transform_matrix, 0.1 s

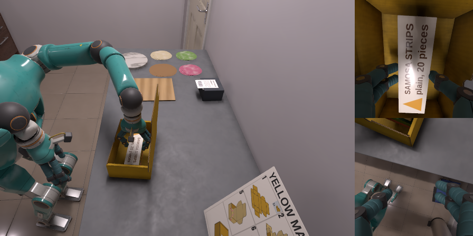R 412 -223 951, 14 12 -98, 51 -86 -3, 75, tips 0 -47 146, 12 46 147, -12 45 147. L 586 -36 862, -1 0 -100, -100 -9 1, 50, tips 0 34 145, 12 -33 147, -12 -33 146. Base. Camera 758 -554 1537, -2 72 -69, 99 11 8
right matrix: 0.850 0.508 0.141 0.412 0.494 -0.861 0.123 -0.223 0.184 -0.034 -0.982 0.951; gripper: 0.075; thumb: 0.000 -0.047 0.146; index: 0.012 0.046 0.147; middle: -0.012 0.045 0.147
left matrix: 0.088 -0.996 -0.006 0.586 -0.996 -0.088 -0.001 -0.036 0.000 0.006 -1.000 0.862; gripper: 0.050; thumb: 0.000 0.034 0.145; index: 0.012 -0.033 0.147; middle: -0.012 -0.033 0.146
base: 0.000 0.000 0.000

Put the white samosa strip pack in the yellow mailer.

right matrix: 0.850 0.508 0.141 0.412 0.494 -0.861 0.123 -0.223 0.184 -0.034 -0.982 0.950
left matrix: 0.088 -0.996 -0.004 0.586 -0.996 -0.088 -0.003 -0.036 0.003 0.004 -1.000 0.855; gripper: 0.035; thumb: 0.000 0.025 0.144; index: 0.012 -0.027 0.146; middle: -0.012 -0.027 0.145
